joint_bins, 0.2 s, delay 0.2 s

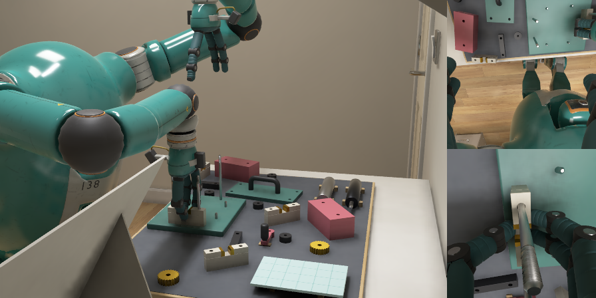R joints 104 44 -72 121 87 -88 2, 367 -15 854, -1 5 -100, -14 99 5, 10, tips 0 -13 145, 12 14 146, -12 14 146. L joints 121 71 -43 121 -51 115 1, 330 171 1125, 0 0 -100, 0 -100 0, 126, tips 0 75 145, 12 -74 147, -12 -74 147. Torso joints 401. Base. Camera 898 -932 1285, -42 87 -27, 90 43 -2

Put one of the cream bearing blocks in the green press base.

128 128 128 128 128 128 128 31 128 124 129 128 132 129 128 132 129 128 128 128 128 128 128 128 255 128 128 128 128 128 128 128 128 128 128 128 128 128
